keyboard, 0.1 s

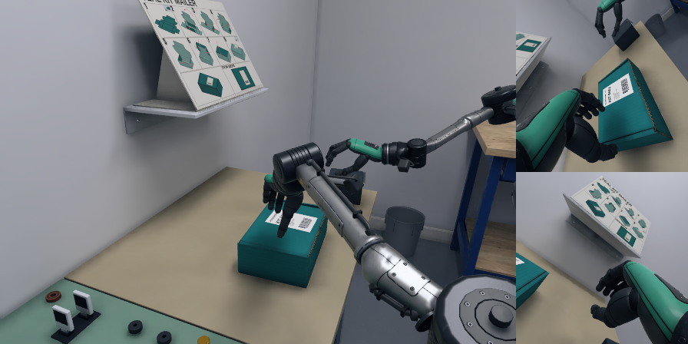R 224 368 977, -67 71 24, -66 -71 24, 24, tips 15 27 124, 21 66 125, 4 66 125, -13 67 122, -27 69 109. L 54 370 667, -19 97 17, -11 15 -98, 61, tips 15 -9 125, 21 -85 126, 4 -84 125, -13 -85 122, -27 -87 109. Base. Camera 521, 0 37 93, 100 -1 0

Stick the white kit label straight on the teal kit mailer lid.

L> d1 r3 s23 i2 q2 x1
